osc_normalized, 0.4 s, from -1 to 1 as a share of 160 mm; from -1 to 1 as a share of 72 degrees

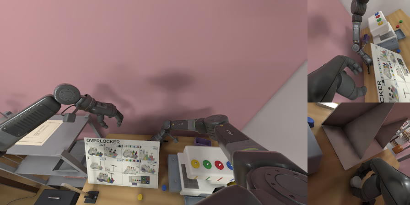R 420 -178 16, 0 0 -100, -14 99 0, 24, tips 15 25 124, 24 65 126, 6 64 125, -10 40 63, -21 40 58. L 433 56 379, -1 2 -100, 1 100 2, 39, tips 15 -20 125, 23 -75 126, 6 -74 125, -10 -40 66, -22 -39 60. Base. Camera 73 -29 781, 72 -26 -64, -33 -94 0

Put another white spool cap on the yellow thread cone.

[0.002, 0.000, 0.396, 0.000, 0.000, 0.000, 0.81, -0.005, 0.007, 0.001, -0.003, -0.010, -0.002, 0.002, -0.012, 0.002, 0.001, 0.000, -0.022, -0.002, 0.000, -0.017, 0.000, -0.002, 0.000, 0.000, 0.000, 0.000, 0.18, 0.000, 0.000, 0.000, 0.000, 0.000, 0.000, 0.000, 0.000, 0.000, 0.000, 0.000, 0.000, 0.000, 0.000, 0.000, 0.000, 0.000, 0.000]
